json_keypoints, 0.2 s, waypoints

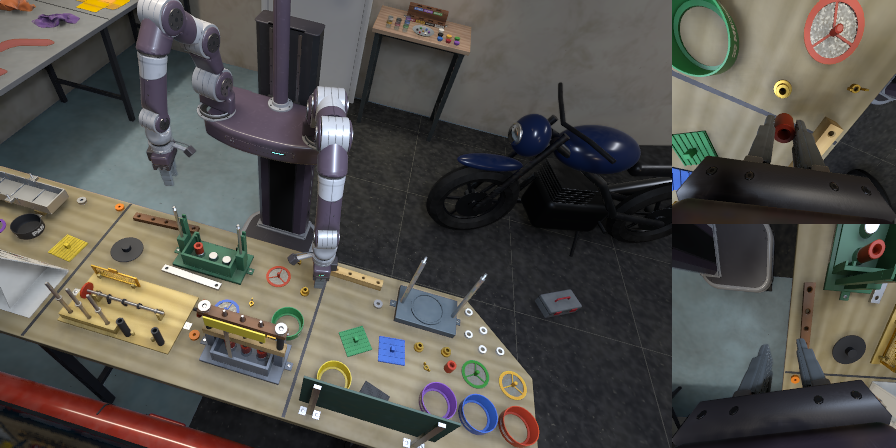R 320 -246 182, 0 1 -100, 96 27 1, 36. L 459 311 67, 0 1 -100, -96 -28 0, 27. Base. Camera 1108 395 1132, -64 -7 -77, -26 96 13
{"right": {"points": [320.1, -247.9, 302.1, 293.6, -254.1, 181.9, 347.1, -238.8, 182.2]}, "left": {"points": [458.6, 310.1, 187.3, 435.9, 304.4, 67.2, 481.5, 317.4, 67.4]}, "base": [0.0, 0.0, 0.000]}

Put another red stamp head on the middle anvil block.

{"right": {"points": [319.3, -246.2, 301.5, 293.7, -253.6, 181.3, 347.2, -238.2, 181.8]}, "left": {"points": [476.3, 266.7, 204.2, 467.2, 263.1, 84.2, 486.5, 268.7, 84.2]}, "base": [0.1, 0.3, 0.000]}
